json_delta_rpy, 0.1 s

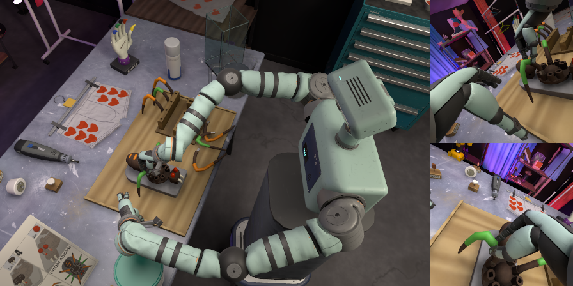R 620 -15 1117, 16 23 -96, 81 -58 -1, 3, tips 12 27 105, 13 48 106, 6 38 54. L 635 127 1126, -5 -40 -92, -62 73 -28, 81, tips 13 10 103, 18 -89 104, 3 -90 105. Base. Camera 401 546 2173, -2 -55 -83, -100 -3 5

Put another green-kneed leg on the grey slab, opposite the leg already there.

{"right": {"position": {"x": -0.1, "y": 1.3, "z": 0.1}, "grip": 0.00, "thumb": {"thumb_x": 1.2, "thumb_y": 0.0, "thumb_z": 0.0}}}
